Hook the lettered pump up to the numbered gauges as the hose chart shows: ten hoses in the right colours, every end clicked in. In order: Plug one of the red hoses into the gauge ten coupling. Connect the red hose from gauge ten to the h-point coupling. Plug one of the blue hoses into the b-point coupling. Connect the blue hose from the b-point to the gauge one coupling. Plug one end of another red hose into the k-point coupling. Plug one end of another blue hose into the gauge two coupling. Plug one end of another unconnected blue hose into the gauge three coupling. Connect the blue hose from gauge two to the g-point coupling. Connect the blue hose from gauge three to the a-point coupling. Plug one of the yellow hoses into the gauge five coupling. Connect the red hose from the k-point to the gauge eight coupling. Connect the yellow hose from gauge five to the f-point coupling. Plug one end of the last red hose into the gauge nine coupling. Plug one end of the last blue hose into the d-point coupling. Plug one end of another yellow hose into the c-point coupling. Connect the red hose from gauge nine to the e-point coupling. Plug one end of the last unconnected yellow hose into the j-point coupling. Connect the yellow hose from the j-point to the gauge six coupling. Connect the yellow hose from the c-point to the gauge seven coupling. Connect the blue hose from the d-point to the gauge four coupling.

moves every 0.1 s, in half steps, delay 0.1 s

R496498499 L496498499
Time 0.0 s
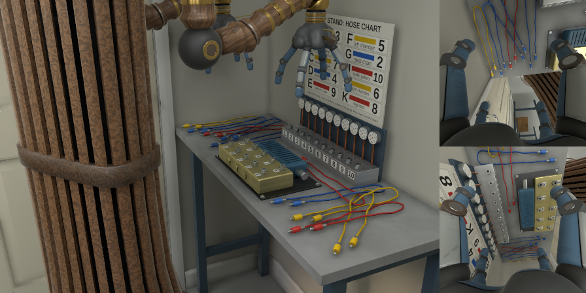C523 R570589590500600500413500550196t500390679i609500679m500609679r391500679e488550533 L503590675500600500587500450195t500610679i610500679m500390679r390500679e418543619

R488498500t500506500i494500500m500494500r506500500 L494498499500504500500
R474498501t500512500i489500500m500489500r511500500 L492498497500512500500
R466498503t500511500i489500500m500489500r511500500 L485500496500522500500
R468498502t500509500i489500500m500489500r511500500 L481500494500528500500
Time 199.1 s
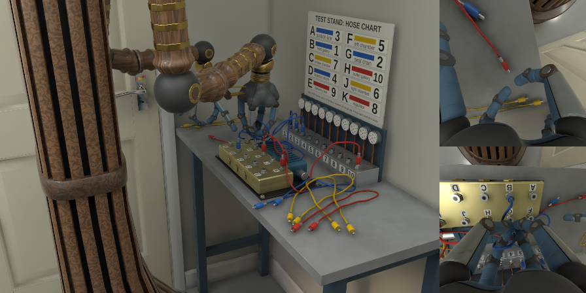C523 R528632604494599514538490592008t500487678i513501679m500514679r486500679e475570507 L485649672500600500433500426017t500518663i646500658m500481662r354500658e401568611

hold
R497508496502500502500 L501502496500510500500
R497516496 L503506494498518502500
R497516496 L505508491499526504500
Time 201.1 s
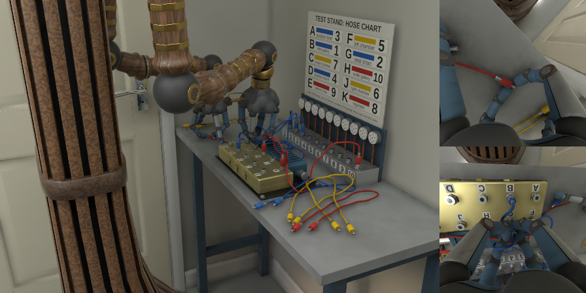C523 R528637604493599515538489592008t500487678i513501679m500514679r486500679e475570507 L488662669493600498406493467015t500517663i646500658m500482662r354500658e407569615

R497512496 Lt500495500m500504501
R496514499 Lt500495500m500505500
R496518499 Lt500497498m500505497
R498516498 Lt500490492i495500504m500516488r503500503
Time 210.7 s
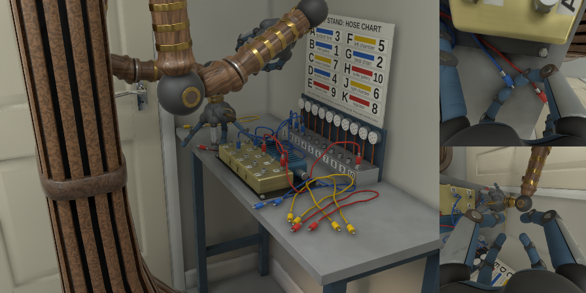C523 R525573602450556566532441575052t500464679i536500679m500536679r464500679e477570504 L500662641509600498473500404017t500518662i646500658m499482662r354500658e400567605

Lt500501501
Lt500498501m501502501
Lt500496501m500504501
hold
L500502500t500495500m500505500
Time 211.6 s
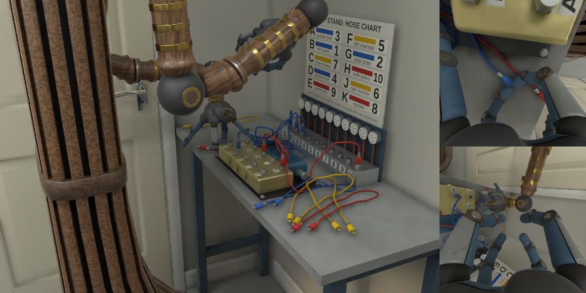C523 R525573602450556566532442574052t500464679i536500679m500536679r464500679e478570504 L500662641509600498473500404003t500511662i646500658m500488662r354500658e400567605

Lt500484487i492500507m500524479r508500506
Lt500488491i492500506m500518485r508500506
Lt500488490i492500506m500519483r508500506
Lt500487490i492500506m500520483r508500505
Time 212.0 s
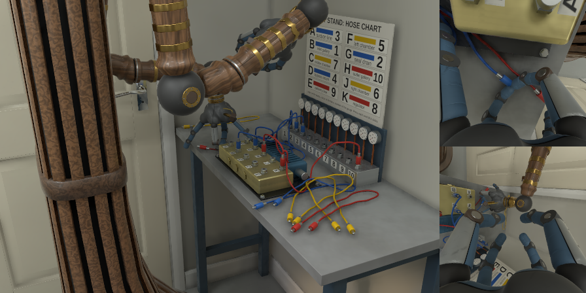C523 R525573602450556566532442575052t500464679i536500679m500536679r464500679e478570504 L500662641509600498473500404000t500509660i640500663m500491660r363500664e400567605

Lt500487489i492500506m500521481r508500505
R500502502 L498500498t500486489m500522481r508500505
R514510516 L498494498t500486488i492500505m500523480r508500504
R531520534 L498486500t500485488m500523479r508500504
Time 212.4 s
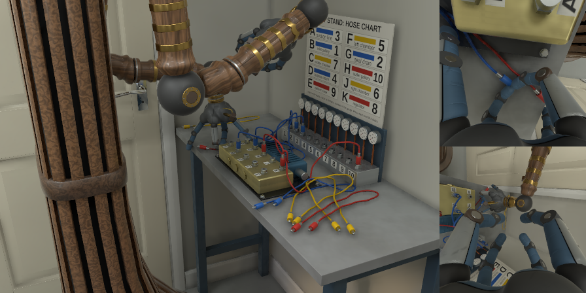C523 R525573602450556566532441574052t500464679i536500679m500536679r464500679e478570504 L500662641509600498473500404000t500509661i635500667m500491661r373500671e399567605

R543526547 L502474502t500484487i494500504m500524478r507500504
R543528549 L506460503t500484486i493500504m500525477r505499503
R530526540 L513442504500502500500t500483485i493500504m500526476r505499503
R512522529 L517430504497506496500
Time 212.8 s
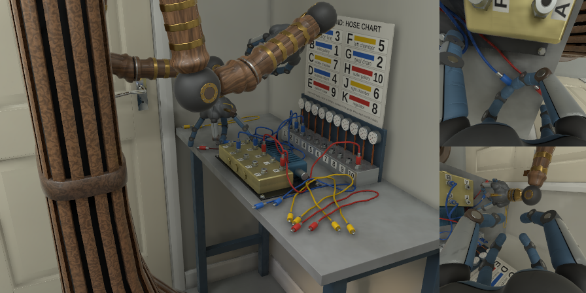C523 R534578611449556565532442575052t500464679i536500679m500536679r464500679e488569508 L500656642509600498474500404000t500508661i627500672m500491661r380501675e399567604

R500514514 L516430502492514489500i495500502r503500501
R495506505 L516436500487520482500
R494504501 L516446500485522478500i496500502
R496502503 L516454500485522478500i496500502
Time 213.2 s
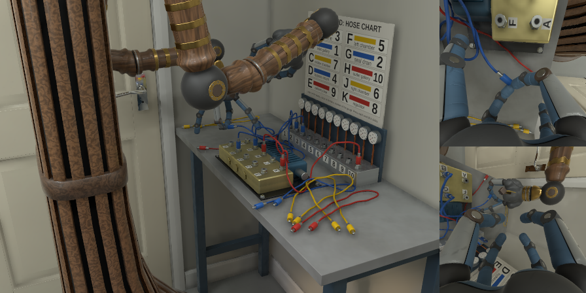C523 R535582616449556565532442575052t500464679i536500679m500536679r464500679e490569509 L505641642516598491464498407000t500509662i620500675m500491662r384500677e399567604

R498502502 L516460498485522478500
R498502500 L516460498485524478500
R496502501 L516458498485524478500
R496502501 L516458500485522478500
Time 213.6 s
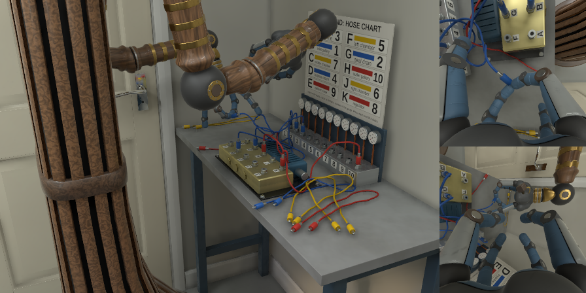C523 R535583617449556566532442575052t500464679i536500679m500536679r464500679e490569509 L509632642529593476448495415000t500509662i616500677m500491662r385500677e399567605

R496502501 L514460498485522478500
R496502501 L516460498483522478500
R496502501 L516460498483524478500
R496502501 L516458498485522478500
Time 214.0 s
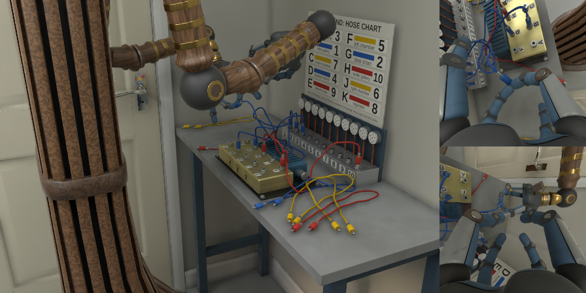C523 R534584617450556566532442575052t500464679i536500679m500536679r464500679e490569509 L513622641539583460433495426000t500509662i616500677m500491662r385500677e402568606

R496502501 L517458494487520480500
R496502501 L519460489490518483500
R494506503 L518464483493510491500
R491512507 L515470480
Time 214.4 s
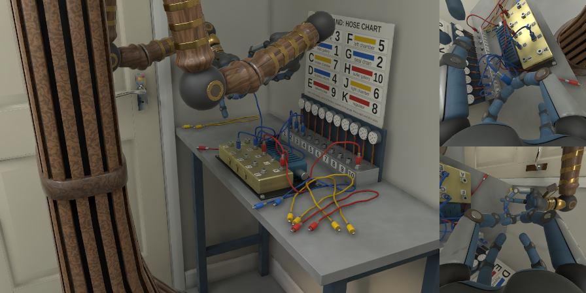C523 R534585618449556566532442575052t500464679i536500679m500536679r464500679e489569509 L517613639543572445421500438000t500509662i616500677m500491662r385500677e409569609

R482524517 L508482485
R475534526
R473536528
R479530523
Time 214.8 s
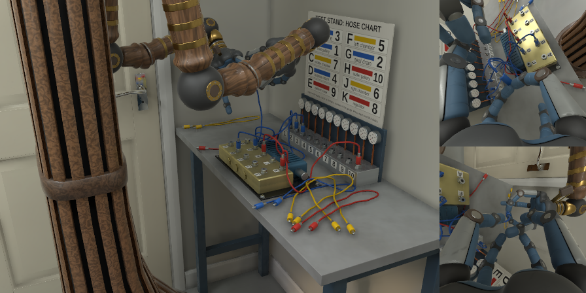C523 R531590622449556566532442575052t500464679i536500679m500536679r464500679e488569509 L520609637543571444421500439000t500509662i616500677m500491662r385500677e410569609

R487518512
R494508503
R496502499 L499498496
hold
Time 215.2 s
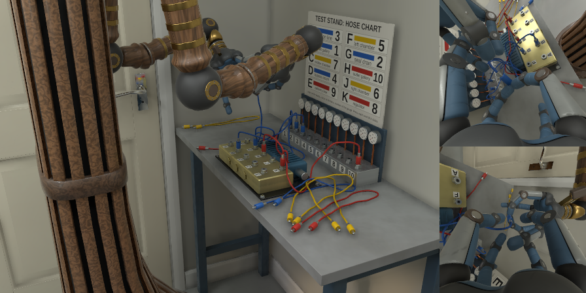C523 R528595626449556566532442575052t500464679i536500679m500536679r464500679e487569509 L520609637543571444421500439000t500509662i616500677m500491662r385500677e410569609

hold
R500498498
R498500500t500503500i497500500m500497500r503500500
R491512509t500505500i495500500m500495500r505500500
